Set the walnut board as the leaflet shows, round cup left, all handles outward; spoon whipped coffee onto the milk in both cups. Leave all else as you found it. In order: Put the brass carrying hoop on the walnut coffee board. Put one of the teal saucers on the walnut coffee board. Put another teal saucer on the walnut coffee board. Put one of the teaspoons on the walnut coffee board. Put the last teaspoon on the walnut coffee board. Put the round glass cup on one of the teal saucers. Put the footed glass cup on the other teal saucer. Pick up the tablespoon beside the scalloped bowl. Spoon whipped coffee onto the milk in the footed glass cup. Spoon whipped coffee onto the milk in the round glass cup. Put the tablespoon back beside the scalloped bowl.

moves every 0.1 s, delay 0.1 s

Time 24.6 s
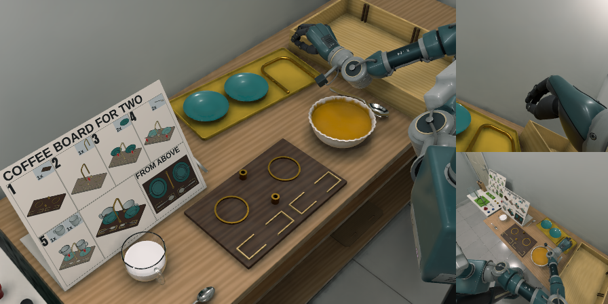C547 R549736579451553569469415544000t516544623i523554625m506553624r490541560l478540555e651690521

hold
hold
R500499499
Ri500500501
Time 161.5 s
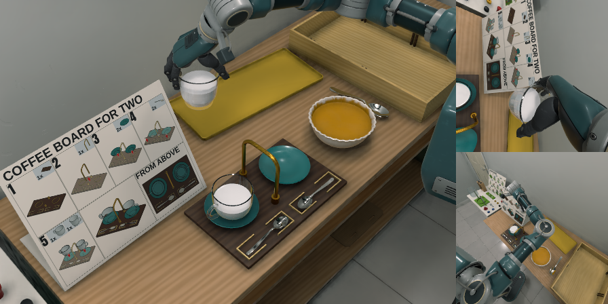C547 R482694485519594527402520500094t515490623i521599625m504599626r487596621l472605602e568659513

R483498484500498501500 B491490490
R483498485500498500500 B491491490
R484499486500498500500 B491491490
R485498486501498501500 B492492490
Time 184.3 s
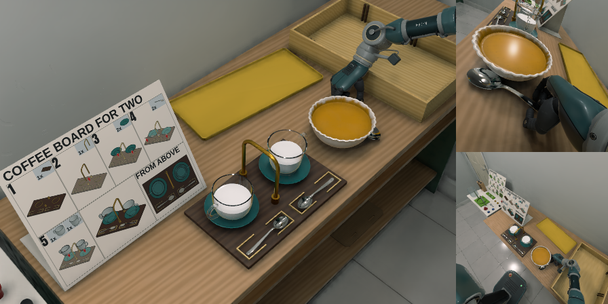C547 R584773548508598480408500461015t517526607i517568608m506543574r490540566l479539560e663687535

hold
hold
hold
Rt501505500i501495500
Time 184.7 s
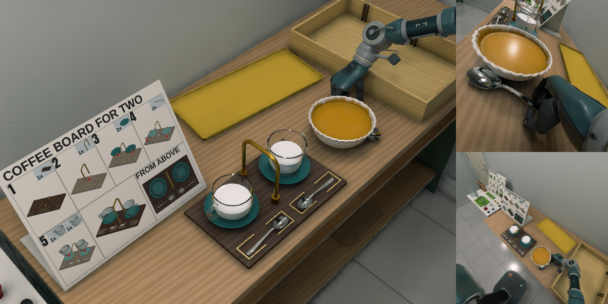C547 R583774548508598480408500461015t517526607i517568608m506543574r490540566l479539560e663687535

hold
Ri501495500
Ri500495500
Ri500495500
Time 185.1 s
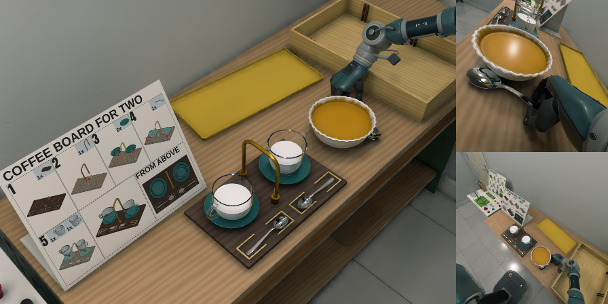C547 R583774548508598480408500461008t518531607i518563608m506543574r490540566l479539560e663687535

Rt500502500i501495500
Rt500503500i501495500
Rt500500499i500499499
Rt500502498i500497498m500500499r500500499l500500499
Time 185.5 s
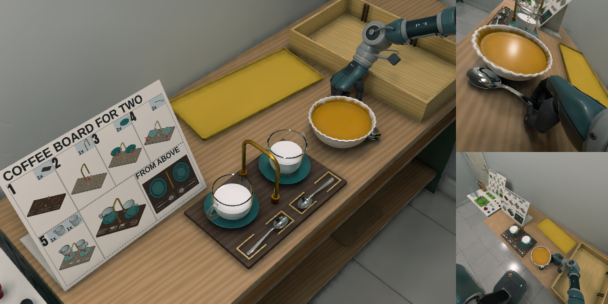C547 R583774548508598480408500461004t518532607i519559609m506543574r490540566l479539560e663687535

Rt500504497i500496497m500500497r500500497l500500497
Ri501496498l501500497
Rt500504499i501495498m500500497r500500497
Rm500500497r500500497l501501497
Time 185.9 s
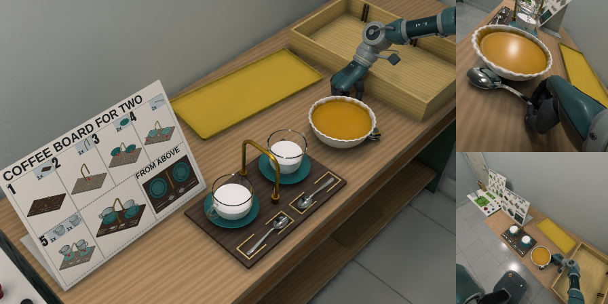C547 R584774548508598480408500461003t518533606i518558608m506543572r490540564l479539557e663687535

Rm500500497
Ri501495498m500500497r500500497
R502498500t500504498m500500497r500500497l500500498
R505495503500499500500
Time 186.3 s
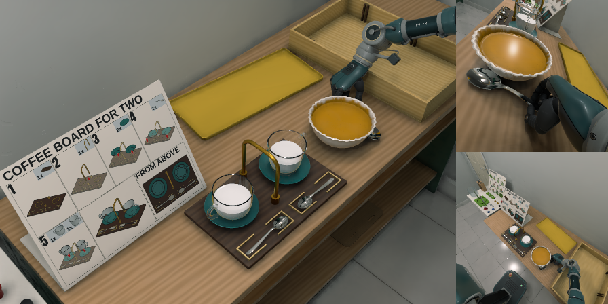C547 R583774548508598480408500461003t518533606i519558608m506543568r490540561l479540554e663687535

R506492506501497500500m500500497r500501497l500500498
R505490508500495500500t500502499i500496498l500501499
R503486508500494500500
R502482507500494500500m500501500r499502500
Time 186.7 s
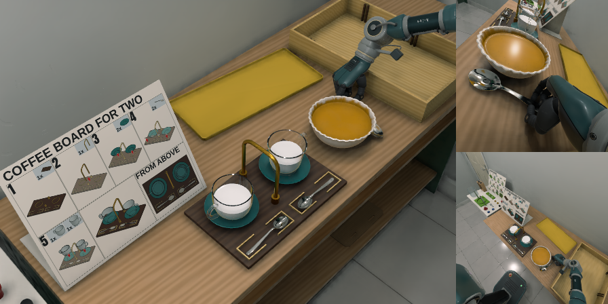C547 R586771551509598481410500457002t518533606i519557608m506543565r491541557l479540552e663686535

R503478505500494500500
R505475502
R507476498t501503498
R508479496
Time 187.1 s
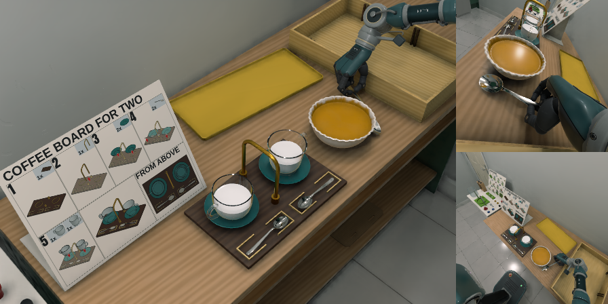C547 R587763553510598482413500451002t518533607i519557607m506544565r490542557l479541552e664683536

R506486496t501504497m500501499r500500499l500501499
hold
hold
hold
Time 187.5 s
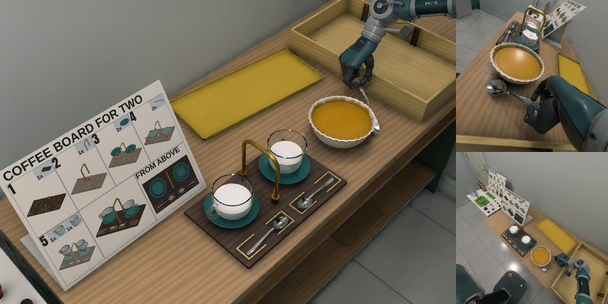C547 R589757552510598482413500451003t518533607i519557607m506545564r490542557l478542551e668680536

R501499498
R501499498
hold
hold
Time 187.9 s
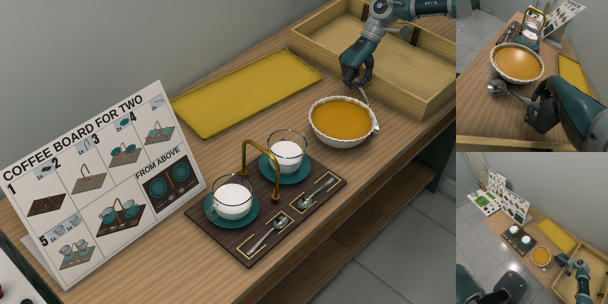C547 R589757552510598481413500451003t518533607i519557607m506545564r490542557l478542551e668680536

R503495498500499500500
R506490497501498500500
R509484496501497500500
R510482495500496500500
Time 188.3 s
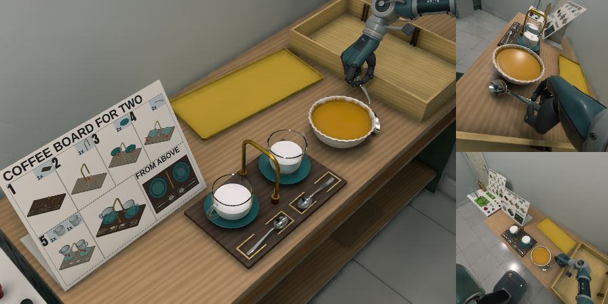C547 R591755552511598482414500449003t518533607i519557607m506545564r490542556l478542551e669679536

R511479495500495500500
R510476495500494500500
R509472494500493500500
R507471493499491500500
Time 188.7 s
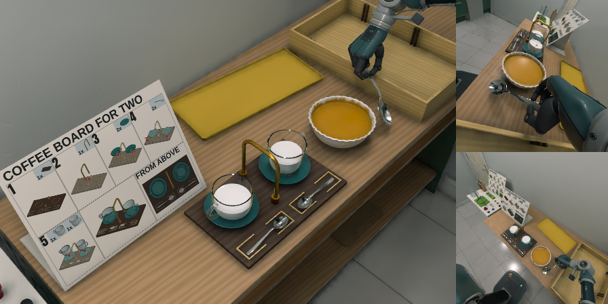C547 R595746551512598483418500443003t518533607i519557607m506545564r490542556l478542551e674675536

R505471494499490500500
R503474494500490500500
R502479496500492500500
R501485497500493500500
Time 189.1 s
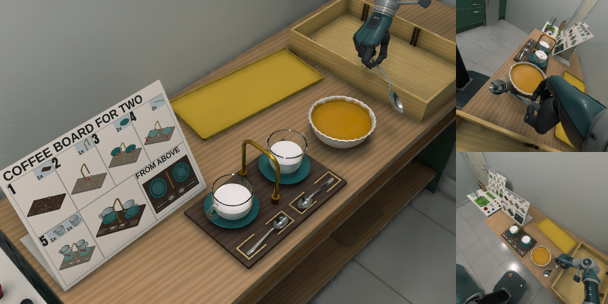C547 R597735549514598485426500433003t518533607i519557607m506545564r490542556l478542551e675671536

hold
R500497498
hold
Ri500497500m500500499r500501499
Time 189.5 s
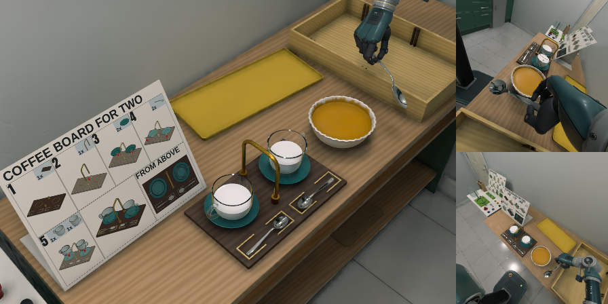C547 R597732549514598485429500429003t518533607i519557607m506545564r490542556l478542551e675670537

hold
hold
hold
R499499495500496499500
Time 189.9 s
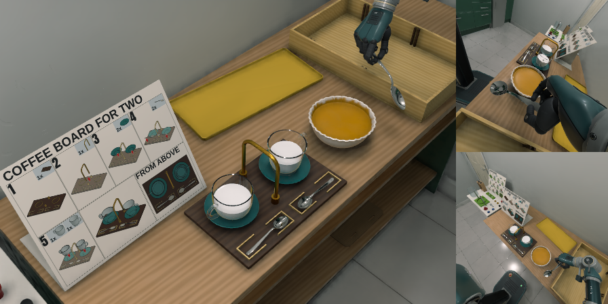C547 R597732549514598485429500429003t519533607i518557608m506545563r490543556l478542551e675670537

R498498492500491500500
R498496489500487500500
R498495487500484500500
R498494483500482500500
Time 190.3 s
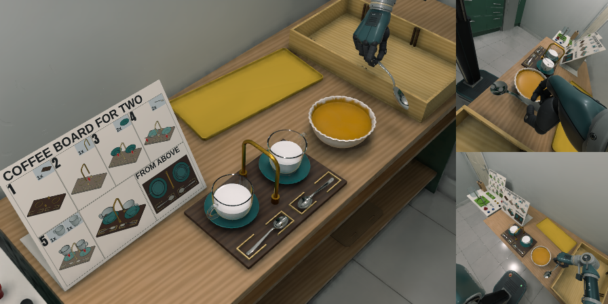C547 R596731546516598487440500420003t519533607i518557608m506545563r490543556l478542551e672671537

R497494480500481500500e486497503
R497492477500480500500
R497489475500480500500
R497489475500480499500
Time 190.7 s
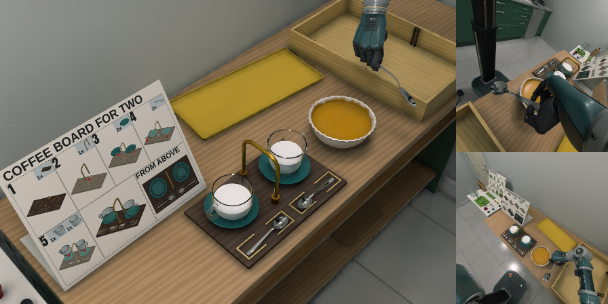C547 R595729538519598493464500407003t519533607i518557608m506545563r490543556l478542551e667670538

R498489476500480499500
R498491479499480500500
R498493483499480500500
R499495486500480500500
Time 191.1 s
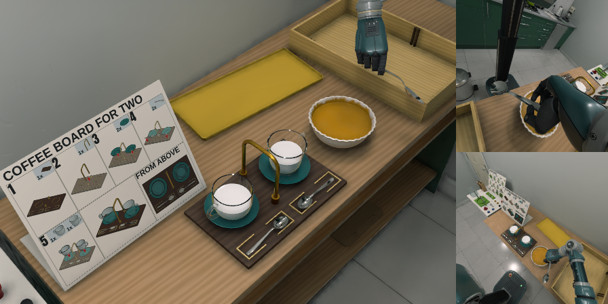C547 R594725530520598498492500400003t519533607i518557608m506545563r490543556l478542551e662669539

R499497488500480500500
R499497489500480500500
R499498490500480500500
R499498491500480500500
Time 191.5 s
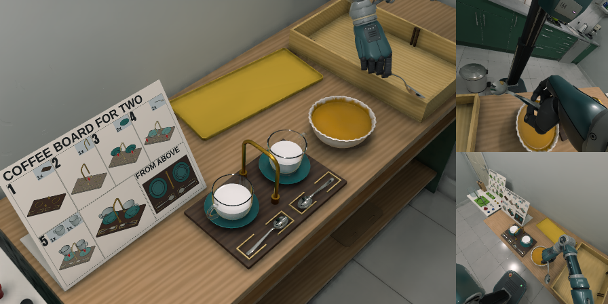C547 R594724525520598504521500402003t519533607i518557608m506545563r490543556l478542551e655670539

R500498491500480499500e485495500
R499498492500480499500e485485501
R499498492500480500500e484480501
R499499492500480500500e485480500
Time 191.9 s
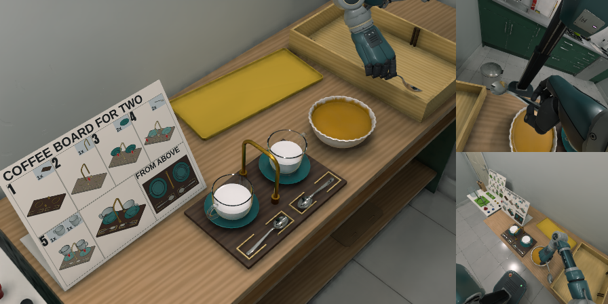C547 R593723523519598510548500412003t519533607i518557608m506545563r490543556l478542551e649667540

R500499493500480500500
R500500493500480500500
R500499493500480500500
R500499493500480500500
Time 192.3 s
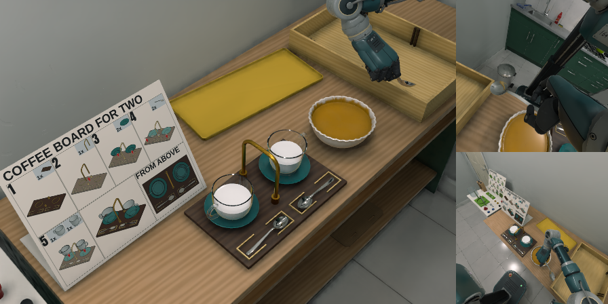C547 R593723521515598515571500430003t519533607i518557608m506545563r490543556l478542551e644662540

R500499493500481500500
R500500493500481500500
R500500494501480499500
R500500494501480499500
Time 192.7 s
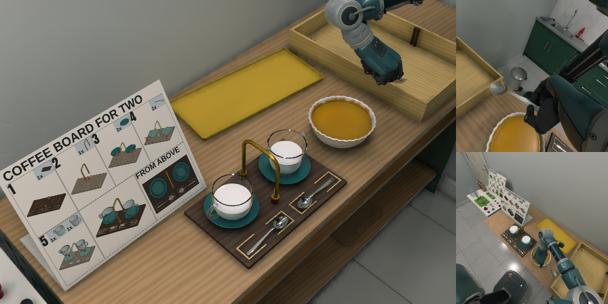C547 R593723519510598518588500452003t519533607i518557608m506545563r490543556l478542551e640662539

R500500494500480500500
R500500494500480500500
R500500495500480500500
R500499495500480500500
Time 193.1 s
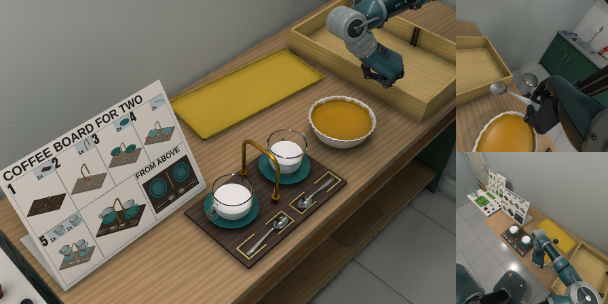C547 R592724517505598521598500480003t519533607i518557608m506545563r490543556l478542551e637661538

R500500494500480500500
R500500494500480500500
R500500494500480500500
R500499495500481500500
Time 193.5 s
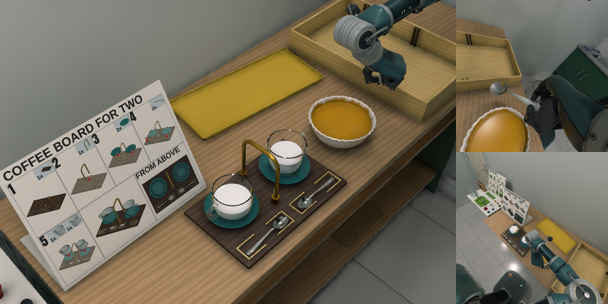C547 R592724515499598521600500509003t519533607i518557608m506545563r490543556l478542551e635660538

R501500495501481500500
R500500495501480500500
R500500495500480500500e485441491
R500500495500480500500e487439492
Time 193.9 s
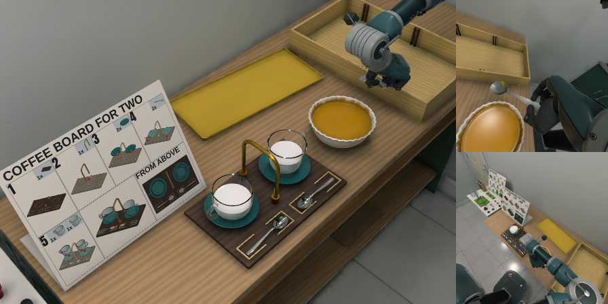C547 R592724514493598520593499536003t519533607i518557608m506545563r490543556l478542551e634659538

R500497497501480500500e495462494
R502500495500480499500
R501501497500481500500
R500500496500480500500t499504497i501496498
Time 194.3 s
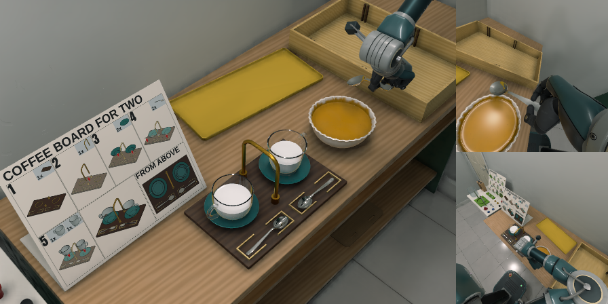C547 R592724513488598517579499561003t519533607i518557609m506545563r490543556l478542551e631643535

R499500495500480500500
R500500495500480500500
R500500496500480500500
R500500496500480501500
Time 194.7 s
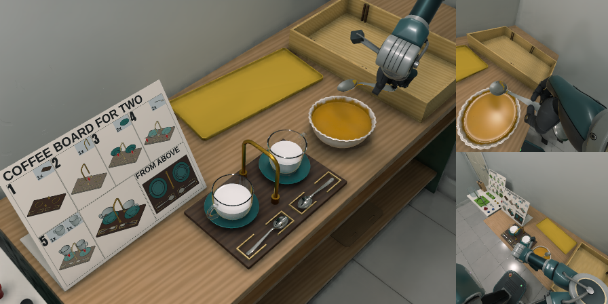C547 R591725511484598513558499581003t518533607i519557608m506545563r490543556l478542551e633642536

R500500496500481500500
R500500496500482500500
R499500496500484500500
R500500496500488501500
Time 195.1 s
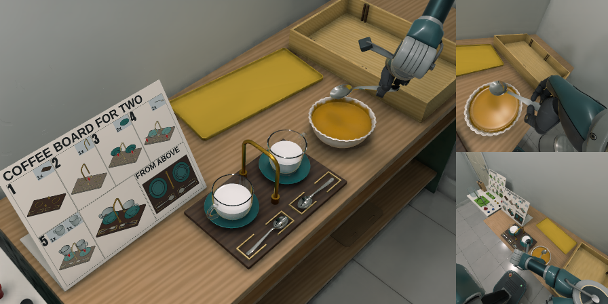C547 R591725510481598508534499594003t518533607i519557608m506545563r490543556l478542551e637641537

R500499497501491501500
R500499498501495500500
R500499499500498500500
R500500498
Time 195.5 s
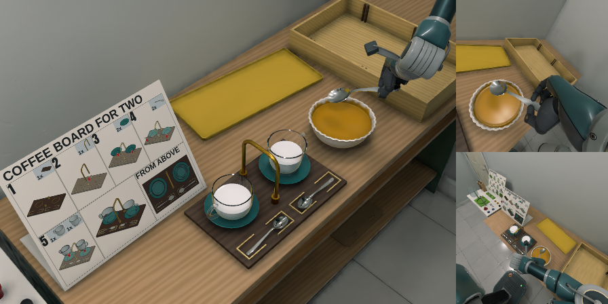C547 R591725510480598506524499597003t518533607i519557608m506545563r490543556l478542551e640641537

hold
hold
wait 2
R503510497499502503500
R506521495497504506500
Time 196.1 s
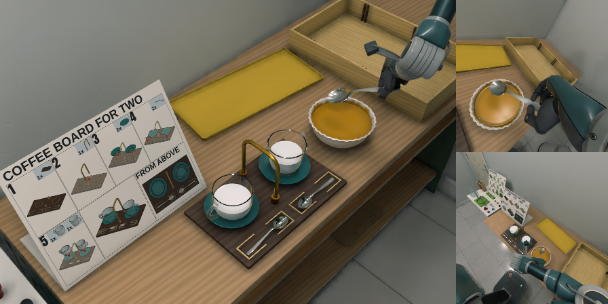C547 R591725510480598505524499597003t518533607i519557608m506545563r490543556l478542551e640641537

R508529494496505507500
R509531493496505508500
R509532493496505509500e511531504
R509532493496506509500e517537505
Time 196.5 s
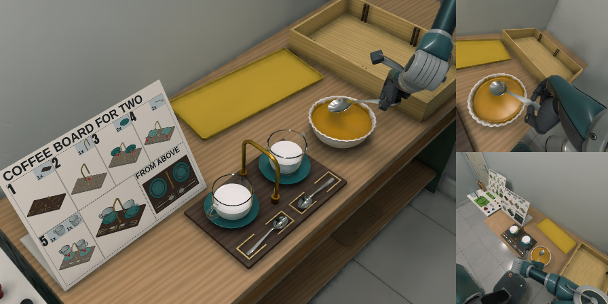C547 R593736508471596502529507595003t518533607i519557608m506545563r490543556l478542551e641650539

R508530494497505507500
R507527495498504506500
R503521496498502504500e512523499
R502517497499501502500e514521500
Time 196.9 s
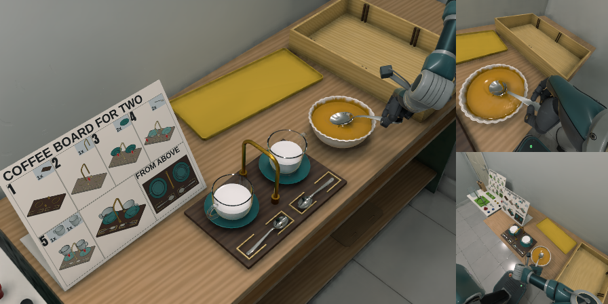C547 R596748506461592500534514593003t518533607i519557608m506545563r490543556l478542551e645663540

R501514498e509517499
R501512498e502510499
R500507498
hold
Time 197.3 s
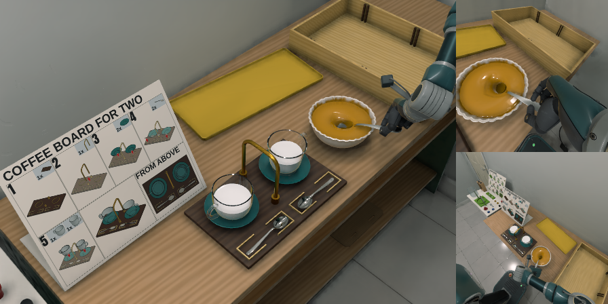C547 R597755505460592499535516592003t518533607i519557608m506545563r490543556l478542551e648670539

hold
hold
hold
hold
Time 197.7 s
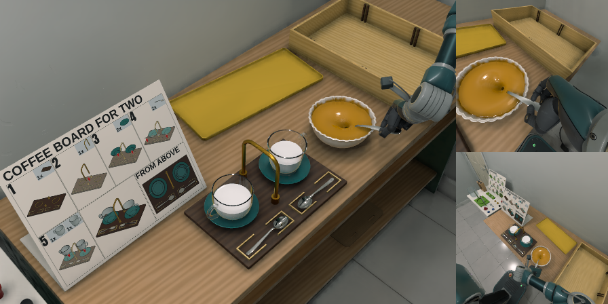C547 R597755505460592499535516592003t518533607i519557608m506545563r490543556l478542551e648671539

R500500498
hold
hold
hold
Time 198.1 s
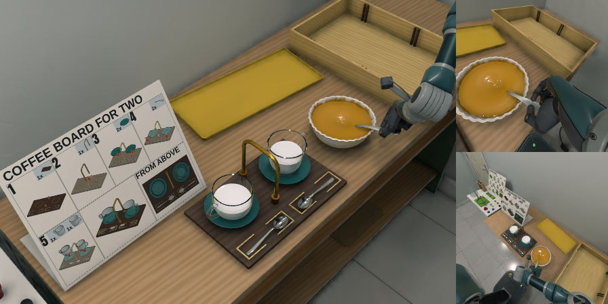C547 R597755505460592499535516592003t518533607i519557608m506545563r490543556l478542551e648671539

hold
hold
hold
hold
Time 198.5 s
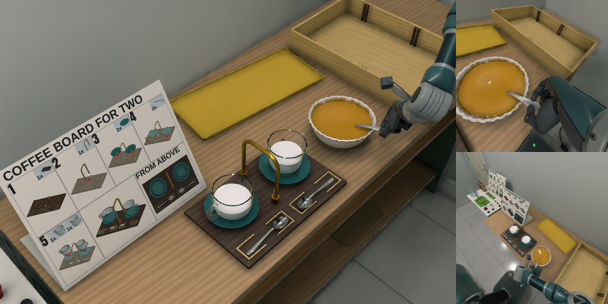C547 R597755505460592499535516592003t518533607i519557608m506545563r490543556l478542551e648671539

Rt501504497i500497499
hold
hold
hold
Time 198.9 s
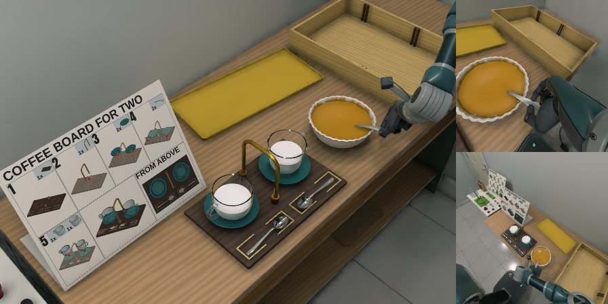C547 R597755505460592499535516592003t519533607i518557608m506545563r490543556l478542551e647671539

hold
hold
hold
hold
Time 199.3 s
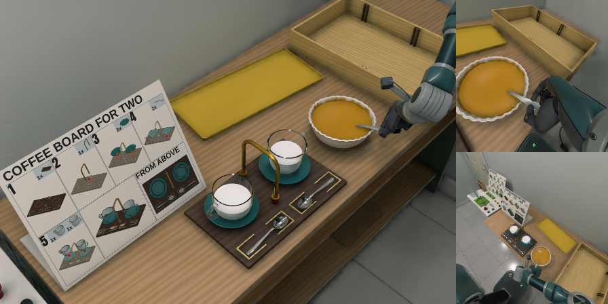C547 R597755505460592499535516592003t519533607i518557608m506545563r490543556l478542551e647671539

Rt500502499i500499500
Rt500499500i500501500
hold
Rt500498500i500502500
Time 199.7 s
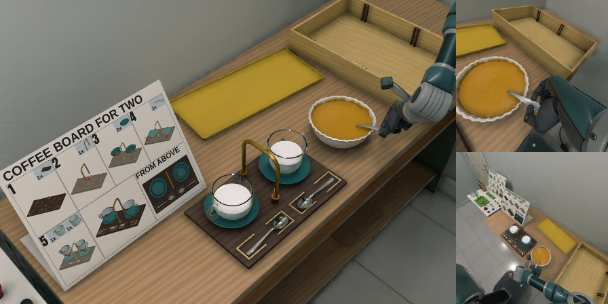C547 R597755505460592499535516592004t519533607i518558608m506545563r490543556l478542551e648671539

Rt500497501i500502500
Rt500495500i500504500
Rt499491501i499509500m500499505r500498504l501498502
Rt498492501m500498507r500499503l500499503
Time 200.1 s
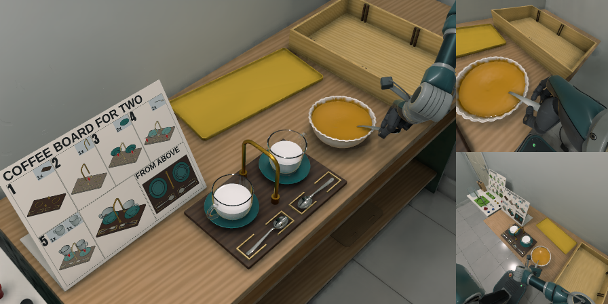C547 R597755505460592499535516592008t519530607i518561608m506545563r490543556l478542551e647671539

Rt498498499i499505499m500498507r500498507l501498506
Rm500500506r500500505l500499505
Rm500500505r500499504l500499502
Rt500501500r500500504l500500502
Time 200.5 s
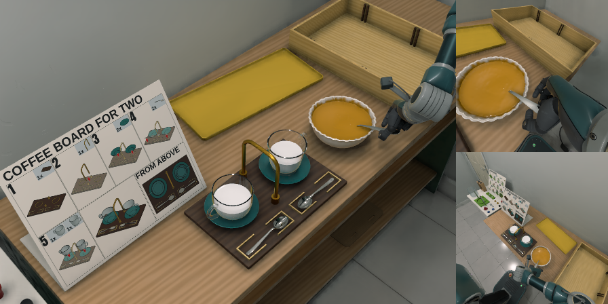C547 R597755505460592499535516592016t517524607i517568608m506543571r490541562l479540556e647671539

Rr500500504
R500500499r500500505
Rt500501500r500499504l500500501
Rr500499502
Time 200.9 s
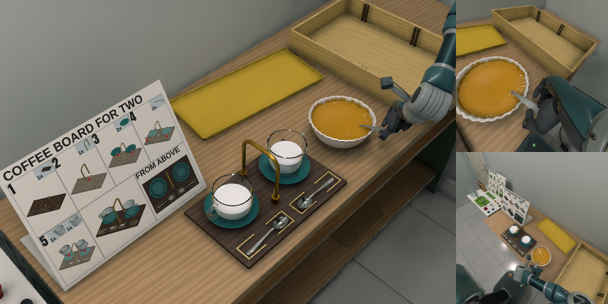C547 R597755505460592499535516592016t517525607i517568607m506543574r490541567l478540558e647671539

Rr500499499
R501498498l501500501
R503493498r500500498
R506486499r500500498
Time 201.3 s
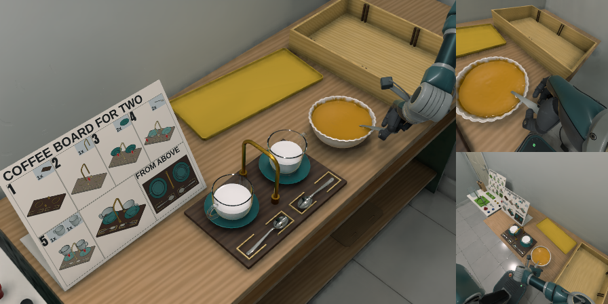C547 R597755505460592499535516592016t517525607i517568607m506543574r490540568l478539559e648671539

R508480499
R509479499
R507483499
R504489499
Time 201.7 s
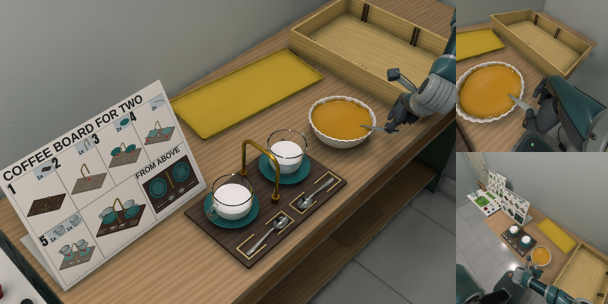C547 R600748505460592499535516592015t517525607i517568607m506543574r490540566l479539560e653667540

R501494499
hold
hold
hold
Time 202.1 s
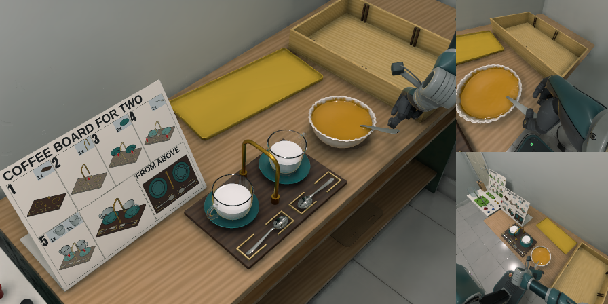C547 R601746505460592499535516592015t517525607i517568607m506543574r490540566l479539560e655665540

hold
hold
hold
hold
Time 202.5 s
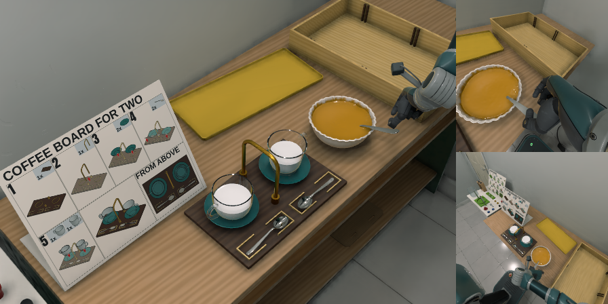C547 R601746505460592499535516592015t517525607i517568607m506543574r490540566l479539560e655665540

hold
Rt500499501i500502503m500500501
Rt501493509i499510512m499501513r500500503l500499501
Rt502479517i500524517m498514535r499500525l501497516
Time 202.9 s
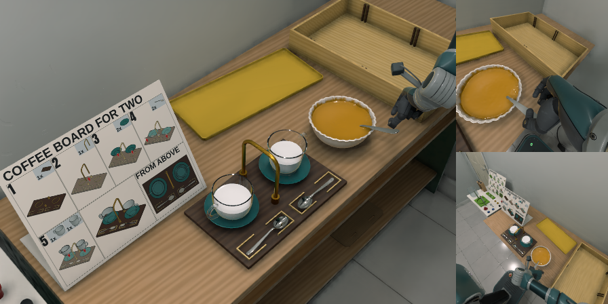C547 R601746505460592499535516592016t517525607i517569608m506543574r490540566l479539560e655665540

Rt499470516i502532513m498545548r497530552l499511540
Rt497472508i504525505m499554537r497558551l494543546
Rt497482500i504512500m500545516r498559529l492563527
Rt498491498i503504499m500522501r500537505l493551505
